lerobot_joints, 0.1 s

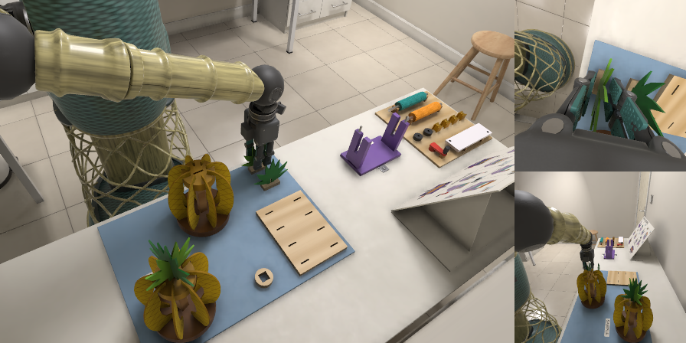R joints 115 -9 72 105 111 64 4, 460 323 56, 0 0 -100, 98 17 0, 26. Torso joints 531. Camera 1047 52 760, -59 27 -76, 36 93 5
{"j1.pos": 115.1, "j2.pos": -8.7, "j3.pos": 72.0, "j4.pos": 104.6, "j5.pos": 110.8, "j6.pos": 64.2, "j7.pos": 4.4, "grip.pos": 23, "t1.pos": 531.2}

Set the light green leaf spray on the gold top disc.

{"j1.pos": 114.9, "j2.pos": -8.8, "j3.pos": 71.7, "j4.pos": 104.7, "j5.pos": 110.5, "j6.pos": 64.0, "j7.pos": 4.6, "grip.pos": 0, "t1.pos": 531.2}
